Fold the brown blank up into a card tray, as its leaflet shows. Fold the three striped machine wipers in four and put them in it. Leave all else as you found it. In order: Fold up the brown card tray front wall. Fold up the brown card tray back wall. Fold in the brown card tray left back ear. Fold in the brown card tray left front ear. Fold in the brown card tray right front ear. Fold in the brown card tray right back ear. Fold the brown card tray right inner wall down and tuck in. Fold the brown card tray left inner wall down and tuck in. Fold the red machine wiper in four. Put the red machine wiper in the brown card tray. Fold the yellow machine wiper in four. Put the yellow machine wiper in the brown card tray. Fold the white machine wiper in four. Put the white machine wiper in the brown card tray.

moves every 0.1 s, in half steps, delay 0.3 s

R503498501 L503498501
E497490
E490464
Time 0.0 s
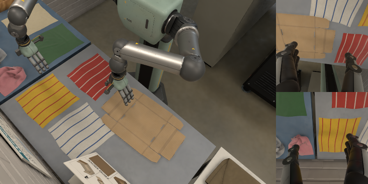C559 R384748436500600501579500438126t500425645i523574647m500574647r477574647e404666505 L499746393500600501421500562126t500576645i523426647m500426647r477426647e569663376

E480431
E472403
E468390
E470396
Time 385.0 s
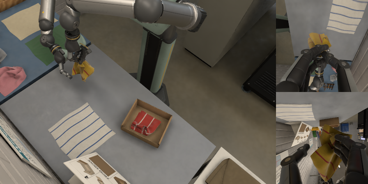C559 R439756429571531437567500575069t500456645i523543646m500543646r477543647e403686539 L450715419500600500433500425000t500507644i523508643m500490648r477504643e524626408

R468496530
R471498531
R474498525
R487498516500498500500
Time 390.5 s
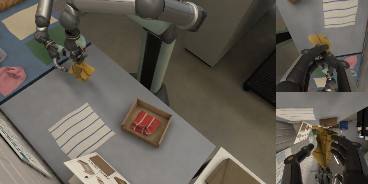C559 R430756437572526436566500575046t500468644i523532647m500532647r477532647e403685544 L450714418500600500413500450000t500507644i523508643m500490648r477504643e525623409

R506498501496500498500 L504494499500528500500
R504498502496500495500 L504494499500528500500
R506498501496500495500 L504492499500530500500
L504492499500532500500
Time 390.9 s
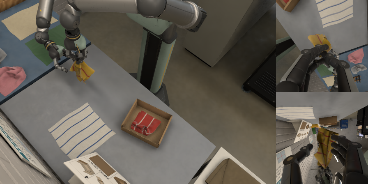C559 R430757437573524436566500575050t500465645i523533647m500533647r477533647e403686544 L451713418500600500405500470000t500507644i523508643m500490648r477504643e526621410

R506500501498500497500 L506494498500530500500
R506500501496500495500 L506494498500532500500
R506500501495500497500 L506494498498532501500
R504500499496502498500 L504494499498530501500
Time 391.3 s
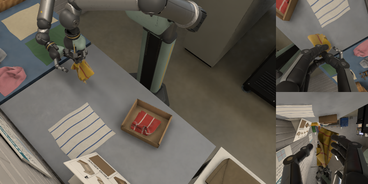C559 R431757437573520435566500575050t500465645i523533647m500533647r477533647e404688544 L451712418500600500400500492000t500507644i523508643m500490648r477504643e526619412

R504500499498502497500 L504492499500530500500
R506498501498500497500 L504492499500528500500
R506498501498500497500 L504494499500528500500
R506498501498500497500 L506496498500530500500
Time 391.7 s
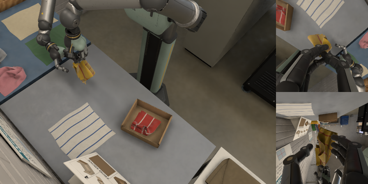C559 R431757437574516434566501575050t500465645i523533647m500533647r477533647e404690544 L451711417500600500401500515000t500506643i523508643m500490648r477504643e527617413

R504500502496500495500 L506494498500528500500
R504500502 L504494499500526500500
R504500499496500498500 L504494499500526500500
R504498499496500498500 L504494499500526500500
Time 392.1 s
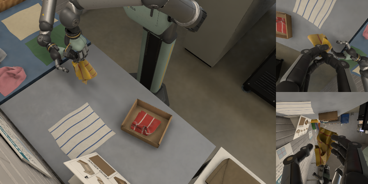C559 R432757437574513434567500575050t500465645i523533647m500533647r477533647e404692543 L451710417500600500407500536000t500506643i523508643m500490648r477504643e528615415

R506500501498500497500 L504494499500522500500
L504494499500520500500
R506498501499500498500 L504496499500520500500
R504498499498500497500 L504496499500518500500
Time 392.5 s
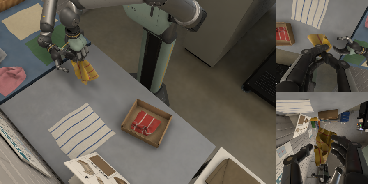C559 R432757437574510434567501575050t500465645i523533647m500533647r477533647e405694543 L452709416500600500416500554000t500506643i523508643m500490648r477504643e529614416

L504496499501516502500
R503498500499500498500 L504496499501516502500
L504496499500512500500
R504500502 L506496501500510500500
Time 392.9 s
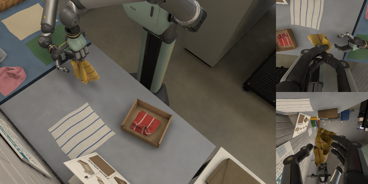C559 R433757437575507434566500575050t500465645i523533647m500533647r477533647e405695543 L452709416500600500425500566000t500506643i523508643m500490648r477504643e529613417

R504500502497500500500 L504496502498508501500
R503498500
R503496500500500500500
hold
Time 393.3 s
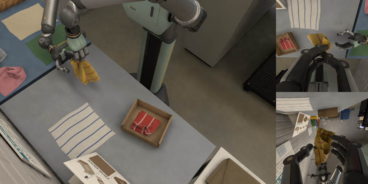C559 R433758437575506434566500575050t500465645i523533647m500533647r477533647e405696543 L452708416500600500432500573000t500505643i523508643m500489648r477504643e530612418

hold
hold
R503498500
hold
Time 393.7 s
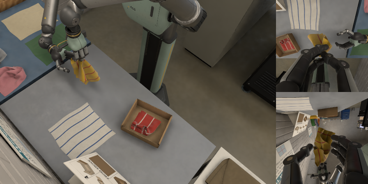C559 R433757437575505434566500575050t500465645i523533647m500533647r477533647e405696543 L452708416500600500433500574000t500505643i523508643m500489648r477504643e530611418

hold
hold
hold
hold
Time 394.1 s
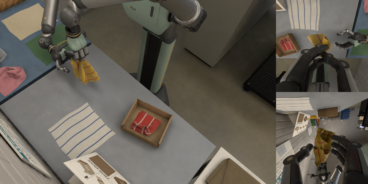C559 R433758437575506434566500575050t500465645i523533647m500533647r477533647e405696543 L452708416500600500433500574000t500505643i523508643m500489648r477504643e530611418

hold
R506498495t500501500i500499500m500499500r500499500
R510498490t500504500i500496500m500495500r500495500
R514500486500498500500i500495500
R516500482t500505500i500495500m500495500r500495500
R521500478499498498500t500505500i500496500m500496500r500496500
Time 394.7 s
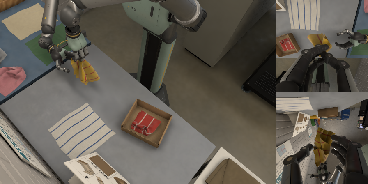C559 R433758437575505434566500575050t500465645i523533647m500533647r477533647e405696542 L452708416500600500433500574000t500505643i523508643m500489648r477504643e530611418

R523500477499496498500t500502500i500499500m500498500r500498500
R524500476t500508498i500496499m500495499r500495499
R526500475500496500500t500502500i500499500m500499500r500499500
R527500476t500505499i500497499m500497499r500497499
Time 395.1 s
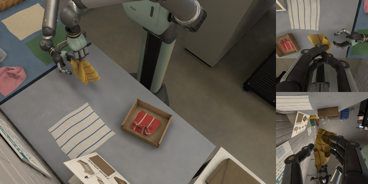C559 R436758433576505435565500576040t500470645i523528647m500528647r477528647e405698539 L452708416500600500433500574000t500505643i523508643m500489648r477504643e530611418

R527500476499498498500t500499501i500500501m500501500r500501500
R528500478
R530500476t500498501
R527498479
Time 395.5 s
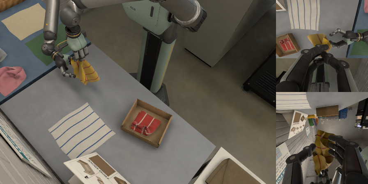C559 R441758428577504437563500578033t500474644i523526646m500525646r477525646e405700534 L452708416500600500433500574000t500505643i523508643m500489648r477504643e530611418

R526498482
R525498483
R522498485
R519498488
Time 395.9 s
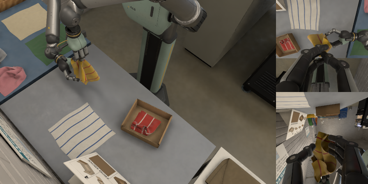C559 R446759423578503437563500578035t500473645i523526647m500525646r477525646e406702530 L452708416500600500433500574000t500505643i523508643m500489648r477504643e530611418

R514498492
R509498495
hold
hold
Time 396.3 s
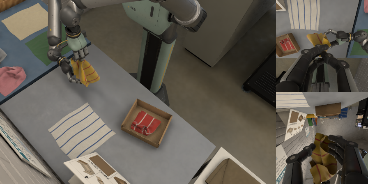C559 R451759419578503437563500578035t500473645i523526647m500525646r477525646e406703528 L452708416500600500433500574000t500505643i523508643m500489648r477504643e530611418

hold
hold
hold
hold
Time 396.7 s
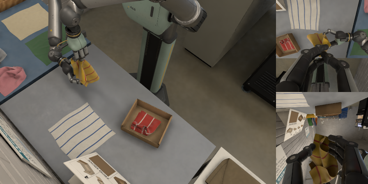C559 R451759419578503437563500578035t500473645i523526647m500525646r477525646e406703528 L452708416500600500433500574000t500505643i523508643m500489648r477504643e530611418

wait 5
R504502499499500498500
R504504499496500495500
R506506498495500494500
R506506498492500493500
R506506498492500493500
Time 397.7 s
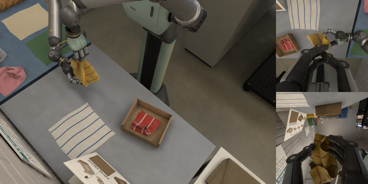C559 R451759419578503437563500578035t500473645i523526647m500525646r477525646e406704527 L452708416500600500433500574000t500505643i523508643m500489648r477504643e530611418

R506506498494500492500
R506506498494500492500
R506506498495500494500
hold
